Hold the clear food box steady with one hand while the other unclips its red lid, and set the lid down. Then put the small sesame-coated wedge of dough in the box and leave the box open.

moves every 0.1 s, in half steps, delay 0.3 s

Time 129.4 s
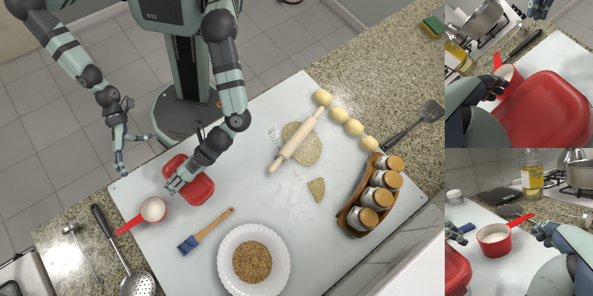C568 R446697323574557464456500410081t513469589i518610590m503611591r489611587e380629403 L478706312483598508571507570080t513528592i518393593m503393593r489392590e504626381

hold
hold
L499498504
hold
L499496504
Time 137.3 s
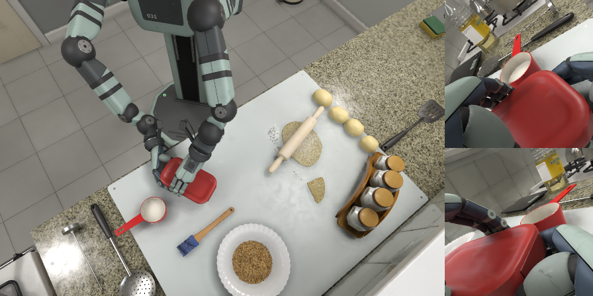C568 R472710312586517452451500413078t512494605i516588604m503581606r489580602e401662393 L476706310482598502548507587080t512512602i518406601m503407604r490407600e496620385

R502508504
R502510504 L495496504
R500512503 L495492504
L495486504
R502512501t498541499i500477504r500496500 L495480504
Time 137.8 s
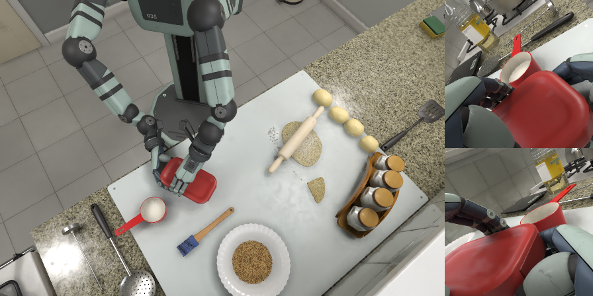C568 R472711312586517452451500413078t514494605i517588604m504581606r490580602e401662393 L476706310482598503548507587080t512512602i518406601m503407604r489407600e496620385

L496474502t498468502r501513504
R500514503 L496470502
Rt495541499r500499500 L495474504
L493478503r501515504
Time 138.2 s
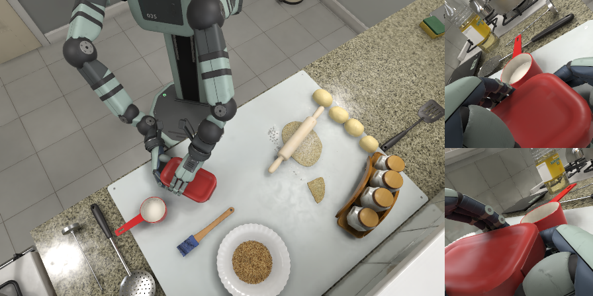C568 R472711312586516452451499413077t516494605i519588605m504580606r490579602e402663393 L476704310482598503548506587080t512512602i518406601m503407604r489407600e496620385

L494486501
Rt494541499r501497500
hold
hold
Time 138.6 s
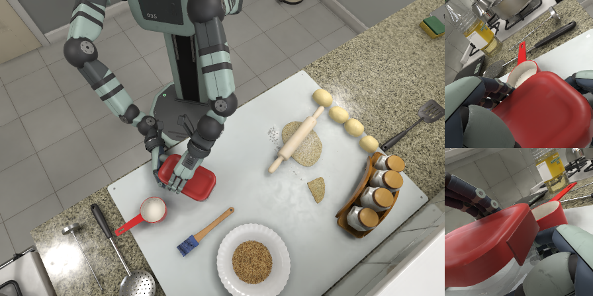C568 R472711312586516452452499412077t516495605i519587605m504580606r490580602e402663393 L476700311482598502549507587080t513512602i518406601m503407604r489407601e496617387

Rr500498501
hold
Rt493540499r500497501
Rm501489500r501493500 L501500498
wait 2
Rt492540498i498479503r500498500
Rt492537499i497481503m500490499 L500496503t495471503i499524505m501517502r502515504
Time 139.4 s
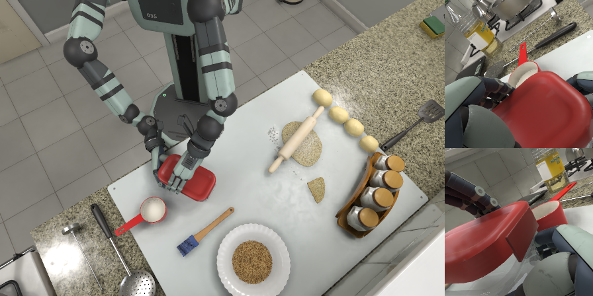C568 R472711312586517452452500412077t515495605i519587605m504580606r490579602e402663393 L476699310482598502549507587080t514512602i518406601m503407604r489407601e496617387

R498508503t491532501i498484503m500492500 L502478504t495476503i499521505m501515502r502514504
R498506503t491527501i498486503m500493500 L509460508500498500500t495478503i500519505m501513502
R498504503t491525502i498487503m500494500 L535464527500492500500t496480503i500517504m501512501r501513503
R499502504t492524502i498489503r501498500 L563476546500486503500t496481503i500516504r501512503
R499502504t492522502i498490503m501495500 L579488558499482504500t496482503m501511501
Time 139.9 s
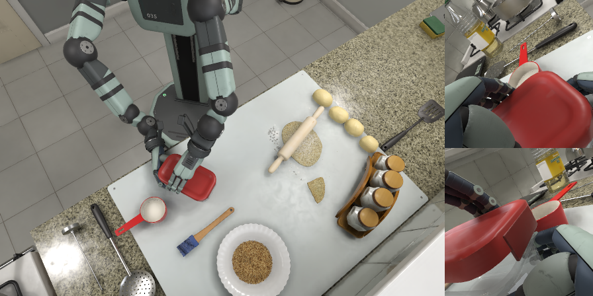C568 R472711312586517452452500412077t514495605i519587605m504580606r490580602e402663393 L476698310482598502549507587080t513513602i518406601m503407605r490407601e496616387

R498500503t494522502i499491502 L587498561499480502500t496483503i500514504m501510501r501510503
Rt495521502i499492502 L590504563500478500500
Rt496520502 L583514560499480502500t496484503
Rt497520503m500495500 L566540548499486502500
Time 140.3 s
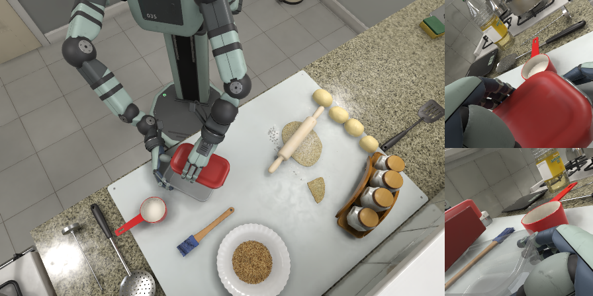C568 R472710312586517453452500412078t511493604i518587605m504581606r490580602e401662393 L488692318480598500540508591080t513514602i518407601m503408605r490408602e499607393

Rt498519503i498492502 L545564534502492501500e523528470
Ri498493502r500497501 L526572518i499513504
Rt499520503 L513568509t496485503m501509501
L505554506
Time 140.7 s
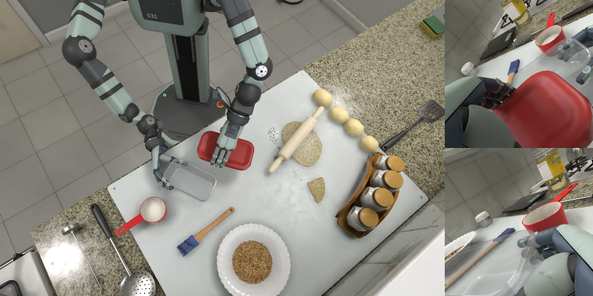C568 R473710312586517453452500412078t510493604i518587605m504581606r490581602e401662393 L506696330479598496527509596080t513514602i518407602m503408605r490408602e506603396

L504540508
L503528507
L499518504
L499508502
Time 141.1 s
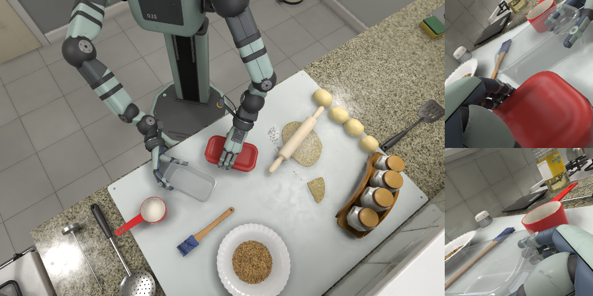C568 R473710312586517453452500412078t512493604i517587605m504581606r490581603e401662393 L510711333479598497525508596080t513514601i518407602m504408605r490408602e510611389

hold
hold
hold
hold
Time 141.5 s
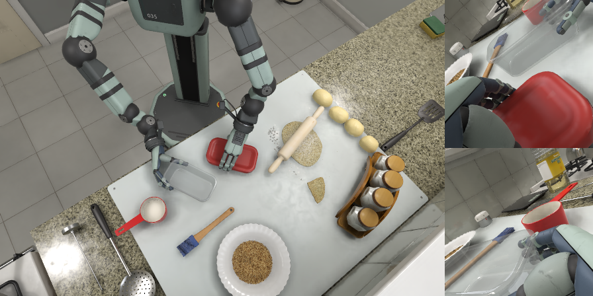C568 R472710312586518453452500412078t512494605i516587605m504582606r490581603e401662393 L511716333479598497525508596080t513514601i518407602m504408605r490408602e511614387

hold
L495498504
hold
Li500512503r500509502
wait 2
Rt496517502i501493502m500494500r500496500 Lt498492502i500506502m501505501r500504501
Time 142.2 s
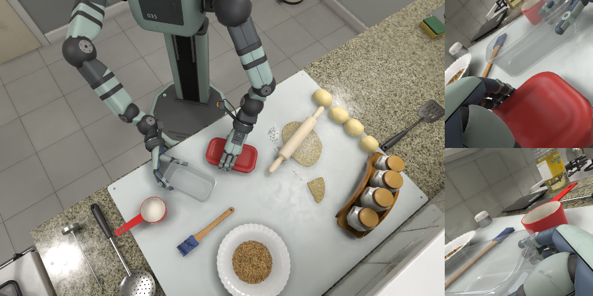C568 R472711312586517453452500412078t513494605i516587605m504582606r490581603e401662393 L510716333479598497525508596080t513514601i518407602m504408605r490408602e511614387

L499496502t501500500i500500501m500501500r500500501
L499494502t500501500i500499500m500499500r500499500
L499492502t500501499m500499499
L498490503t499501499i500500499r500500499
L498484503m500499499r500499499
L499470502t499504497i500495496m500495497r500495496
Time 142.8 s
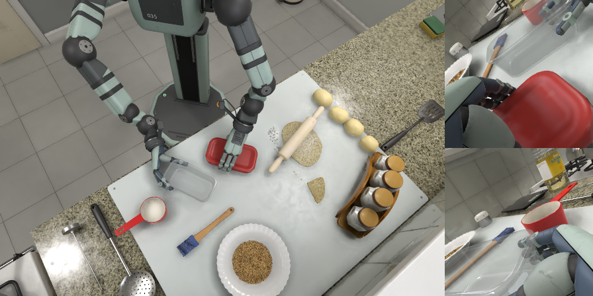C568 R472711312586517453452500412078t513494605i517587605m503581606r490581602e401662393 L511715333479598497525508596080t514516601i518405601m503407604r490406601e511614387

L499456502t500508494i500491493m500491493r500490493
L498448503t499510493i500488492m500488492r500491493
L498448503t499508494i500491494m500490493r500490493
L498466503t500504496
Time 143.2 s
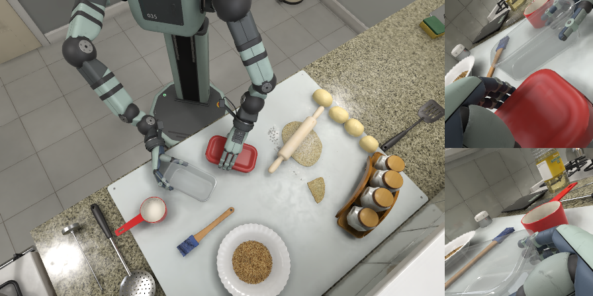C568 R472711312586517453452500412078t513494605i517587605m503581606r490581602e401662393 L511712333479598497525508596080t513518600i518404600m503405603r490405600e510611389

Li499499500
Lr500499499
Rt496516502i500494502r500495501
Li500501500
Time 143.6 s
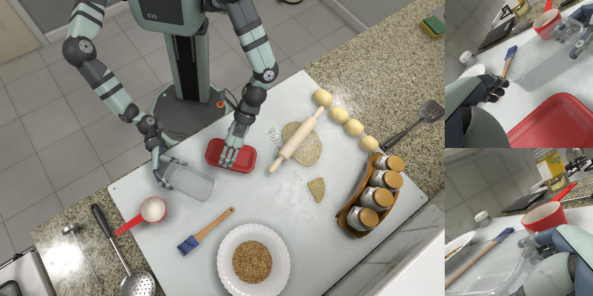C568 R472710312586517452452500412078t513494605i517587605m503581606r490581602e401662393 L510702333479598497525508596080t512528592i518393592m503393595r489393592e509605394

Lt500498502i500503502m500506502r500501500
Lt501493506i498508506m500530504r500520507
Ri501494502r500497500 Lt501488509i496514509m501560489r500555500
Lt501485510i496515509m501560474r501568478
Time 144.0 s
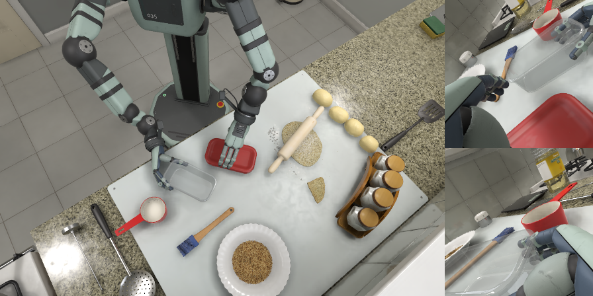C568 R472711312586517453452500412078t513494605i517587605m503581606r490581603e401662393 L510702333479598497525508596080t513528591i517393593m503393594r489392591e509605394

Lt501488507i497511506m501540468r502552462
L499498502
Lt498497501
Lt498499500m500502494r501501494
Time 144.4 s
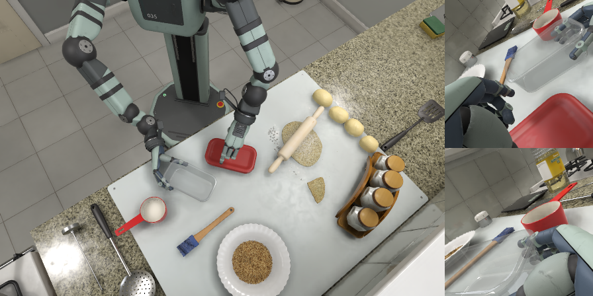C568 R472711312586518453452500412078t513494605i517587605m503581606r490581603e401662393 L510702333479598497525508596072t514516601i514407602m504454580r490454584e509605394

L502496501498498499500t499498501i500502501m500501496r501500495
L521488498490492493500t500495501i500505501r500500496
L541476494481486489500t500492501i500508501
L555470492478482487500t500490497i500510496
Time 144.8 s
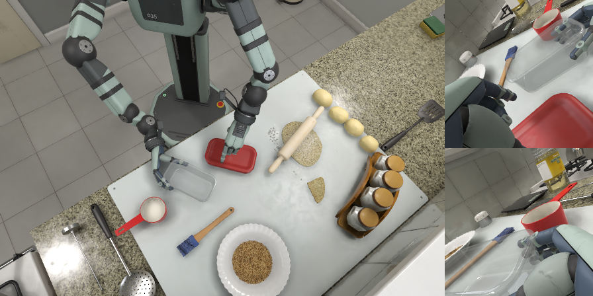C568 R472711312586518453452500412078t513494605i517587605m503581606r490581603e401662393 L511702333479598497525508596061t513511603i513411604m505463564r492466559e509605394

L558466490475480487500t500490493i500510491
L561468489474480484500t500493494i500510488
L562470487474480484500i500509490e497500500
L562474487474480484500t495505494i500509494e500506493
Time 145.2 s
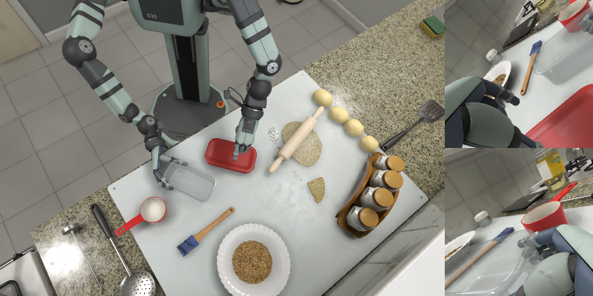C568 R472711312586518453452500412078t513494605i517587605m503581606r490581603e401662393 L521697331488598481516520597047t512503603i513422603m505464562r491466556e509603396

Ri500495501r500495501 L566480485473480486500t498505491i501510498
L575486484479480488500t499501488i501505499
L583492482487480491500t500495491i501505500
Rm501494500r500497500 L589498477498480499500t500491494i500502500
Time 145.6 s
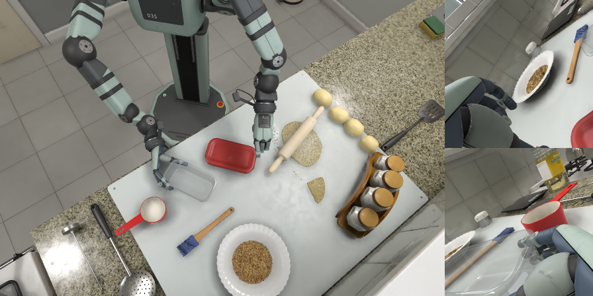C568 R472711312586518453452500412078t513494605i517587605m503581606r490581603e401662393 L535691326503592462504538592032t514494602i513434591m505464562r491466556e510602397

L596504474510478507500t501490496
L599510474515480510500t500495499
L596516474515482510500t500497499i501505499m500500499r500500499
L592518476514482508500i500501500m501500500r501500500
